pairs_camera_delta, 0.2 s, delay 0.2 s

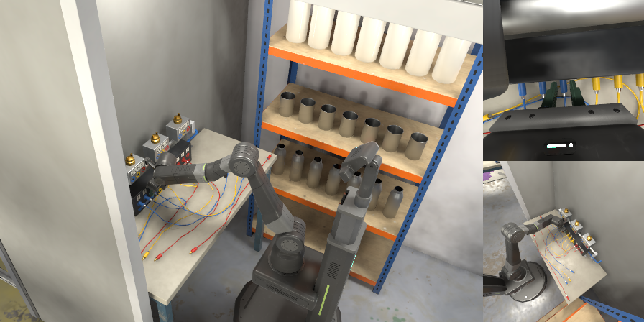R -394 137 1931, -37 57 73, 48 -56 68, 24. Base. Camera 2256, 4 -75 -66

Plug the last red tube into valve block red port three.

position x=+6 y=-4 z=-7 rotation rx=-0.1 ry=+0.1 rz=-0.2
